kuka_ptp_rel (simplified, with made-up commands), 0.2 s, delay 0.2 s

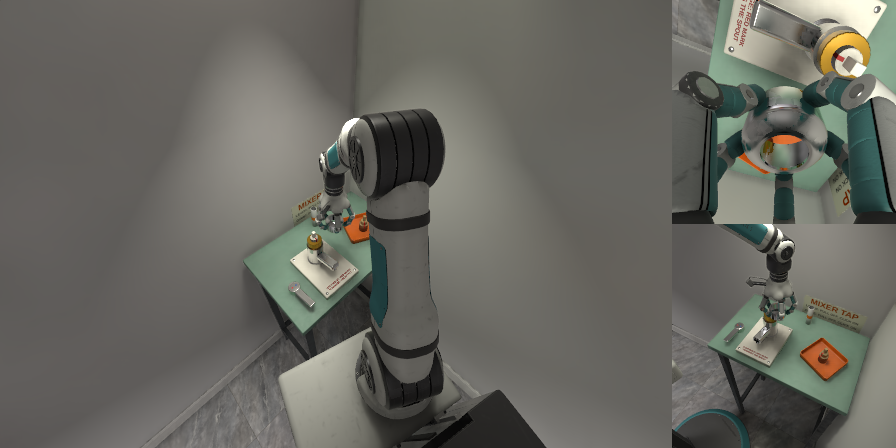R joints 12 22 107 -1 51 2, 554 -110 243, -1 -1 -100, 97 -25 -1, 59, tips 0 -37 146, 36 -12 146, 22 31 146, -22 31 146, -35 -11 146. Torso joints 982. Base. Head -26 47. Camera 14 151 887, 61 -30 -74, -44 -90 0

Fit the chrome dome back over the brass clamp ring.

PTP_REL {A1 -2.67, A2 2.14, A3 -1.04, A4 0.09, A5 -1.15, A6 -2.24}
GRIP(44.7)
